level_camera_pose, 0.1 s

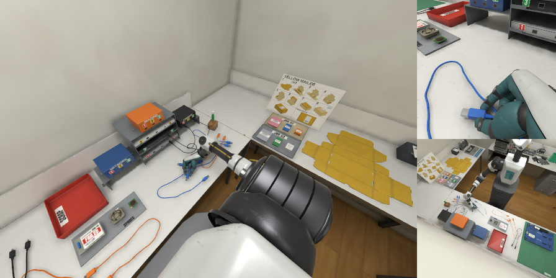R -119 729 385, -17 78 -61, -96 0 27, 3, tips 15 33 125, 16 58 126, 7 45 65, -10 41 58, -21 41 53. Base. Head -50 48. Camera 748, 0 75 67, 100 0 0
R470682346483578439404500527003t500500500i500500500m500500500r500500500l500500500 B500500500 E500500

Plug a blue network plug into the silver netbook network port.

R471678348482575437404500527000t501515496i503485495m500500499r500501498l500501499 E501500
